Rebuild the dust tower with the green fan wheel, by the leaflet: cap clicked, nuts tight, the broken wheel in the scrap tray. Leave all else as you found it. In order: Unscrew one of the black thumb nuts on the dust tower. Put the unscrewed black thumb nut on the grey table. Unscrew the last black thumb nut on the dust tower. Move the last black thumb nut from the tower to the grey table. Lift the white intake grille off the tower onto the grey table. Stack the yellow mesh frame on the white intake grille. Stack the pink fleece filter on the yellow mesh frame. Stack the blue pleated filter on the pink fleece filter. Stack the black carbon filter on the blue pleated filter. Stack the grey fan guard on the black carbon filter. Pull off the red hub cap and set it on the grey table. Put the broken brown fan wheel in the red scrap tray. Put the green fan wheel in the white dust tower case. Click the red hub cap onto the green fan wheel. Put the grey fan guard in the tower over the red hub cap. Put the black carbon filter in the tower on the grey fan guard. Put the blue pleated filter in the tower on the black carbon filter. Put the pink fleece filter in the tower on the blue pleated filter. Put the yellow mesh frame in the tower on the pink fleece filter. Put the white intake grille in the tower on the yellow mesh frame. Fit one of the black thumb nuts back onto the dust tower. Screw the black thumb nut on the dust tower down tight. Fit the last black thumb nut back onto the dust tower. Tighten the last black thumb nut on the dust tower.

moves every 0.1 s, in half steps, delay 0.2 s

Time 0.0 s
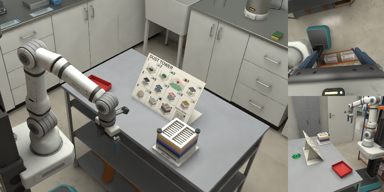C540 R482777495499600500566500425110e404695540

hold
B500500497
B500500489
B500500476
B500500460
R499500497 B500500445
B500500432
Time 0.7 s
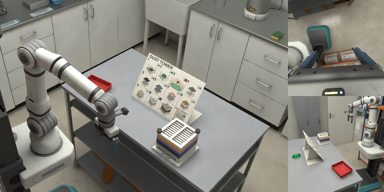C540 R480777490499600500562500422110e404695539

B500500419
B500500409
B500501398
R500500498 B500501390
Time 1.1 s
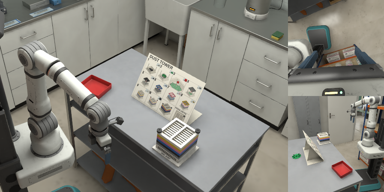C540 R474777478499600500551500414110e405695536

R498500498500502500500 B500501386
R498500500 B501501385
B500503387
B500503389
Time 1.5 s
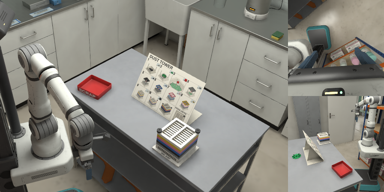C540 R459777459499600500530501405110e406695531

B502502392
B502503399
B500506412
B500505423
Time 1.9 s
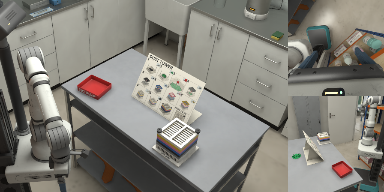C540 R439778443499600501505501400110e405695527

R504500499 B501503436
B499506451
B500505467
R499498503500498500500 B502504482
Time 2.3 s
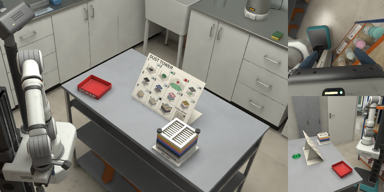C540 R427777438500600500493500400110e404695525

B504505497
R503500501 B508506511
B514506527
B518506541
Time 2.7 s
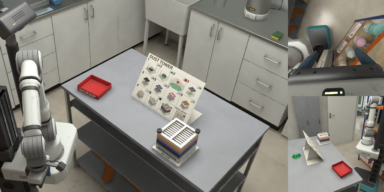C540 R430777438500600501495501400110e406695524

R504500501 B522505551
R501500502 B526505561
B530505570
R505500503 B531503574
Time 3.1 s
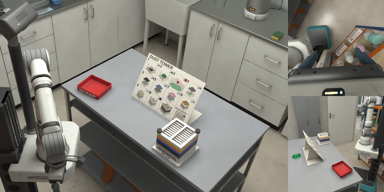C540 R453777447499600501509501400110e415695528

B533503583
B536505589
R505498510 B536503590
B533500590
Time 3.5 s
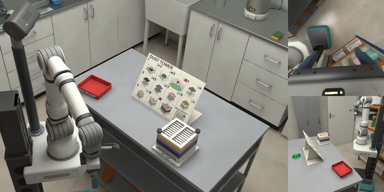C540 R485777465499600500530500405110e429695535

B534504593
B533505590
B529500584
B528503581
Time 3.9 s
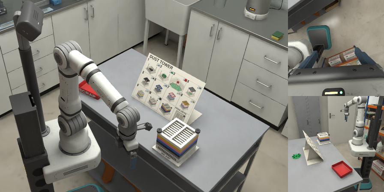C540 R510777487499600500549500413110e442695544

B527506569
B521502558
B517502552
B515506537
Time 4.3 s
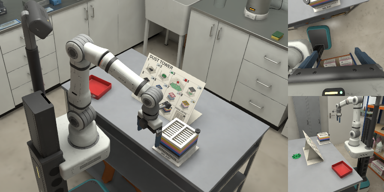C540 R531777512499600500568501427110e451695554

R498498513 B511505528
B506504520
R500502488
hold
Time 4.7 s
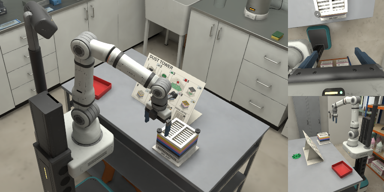C540 R536777521499600500572501431110e454695559

hold
hold
hold
R499500502500504500460 B500500500
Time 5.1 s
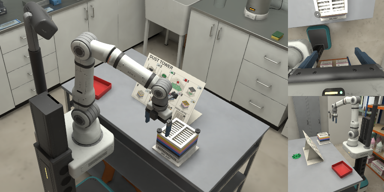C540 R536777521499600500572501431110e454695559

R501504503500524500460
R502508508500548500460
R504514518500578500460
R504522525500600500460
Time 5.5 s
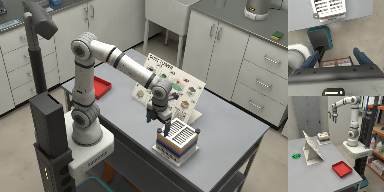C540 R536778522499600500554501416089e454695559

R508530532501612498460
R508538539501614498465
R509542546502614501500
R508544548502616501500
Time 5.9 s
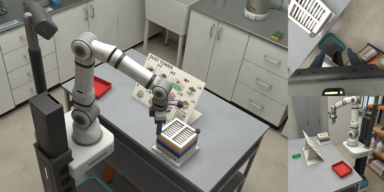C540 R537785530500600500477500403053e455695559

R509546549500616500500
R509546549501616498500
R509546549501614498500
R508544548502614501500
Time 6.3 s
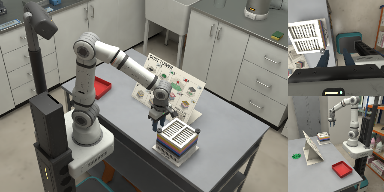C540 R539794539500600500417500444040e457695559

R508544548502616501500
R509546549501616498500
R509544546501614498500
R508540543503614499500
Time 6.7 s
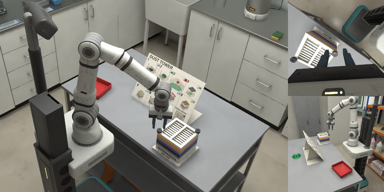C540 R541805550500600500406500533040e462696559

R507532536502616501500
R505526528502612501500
R503518520500592500500
R503510511500568500500
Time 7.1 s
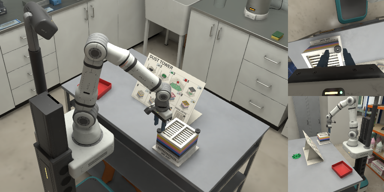C540 R542811557500600500459500591040e468697560

R502504505501536498500
R502502501501512498500
R498500499500502500500
R500498500
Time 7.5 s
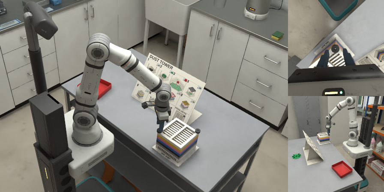C540 R543812558501600500481500598040e469697561

hold
R500502500
R501514498
R502526497
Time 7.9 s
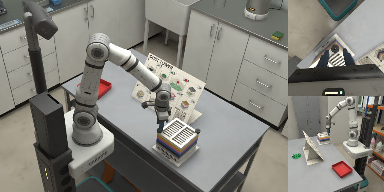C540 R542813558500600500481500598040e469697561

R503534499
R500532500500500500480
R500520500
hold
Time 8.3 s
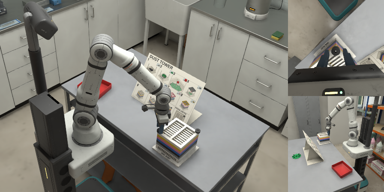C540 R543819558500600500481500598040e473698560

hold
hold
hold
R499500502500492500500
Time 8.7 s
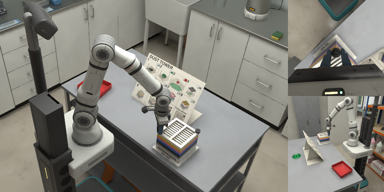C540 R543820558500600500481500598027e474698560

R499500502500450500492
R499500502500406500500
R500498500500382500500
R500498500498376499500
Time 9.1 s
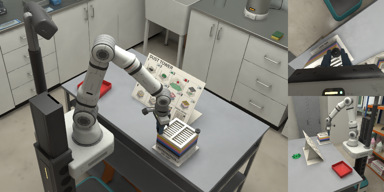C540 R543820558500600500440500580027e474698560

R500498500498376499500
R500498500498376499500
R500498500498376499500
R500498500498376499500
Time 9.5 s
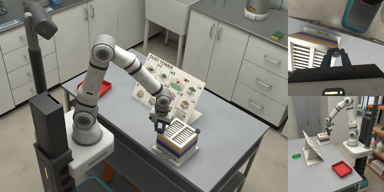C540 R543820558500600500400500503027e474698560

R500498500500376500500
R502498501500376500500
R502498501500376500500
R502498501500376500500
